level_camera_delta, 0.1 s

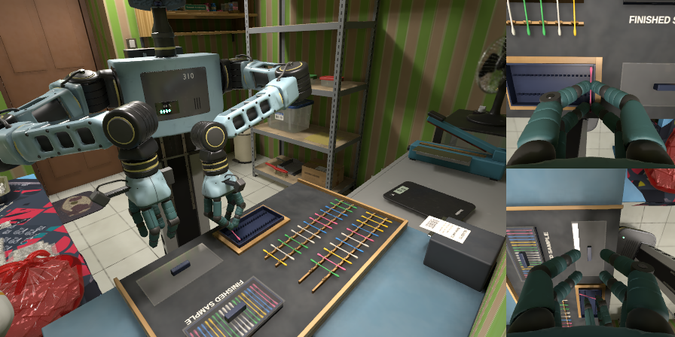R -207 347 455, 0 100 0, -68 0 73, 26, tips 19 -21 131, 19 21 131, -19 21 131, -19 -21 131. L -81 420 579, 13 98 -13, -73 0 -69, 0, tips 19 7 130, 19 -7 130, -19 -8 131, -19 8 131. Base. Camera 492, -2 43 90, 100 4 0

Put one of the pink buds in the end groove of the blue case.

R500500500500500500501t500500500i500500500m500500500r500500500 L498503502501500501500t500498499i500504499m500505498r500495498 B500500500
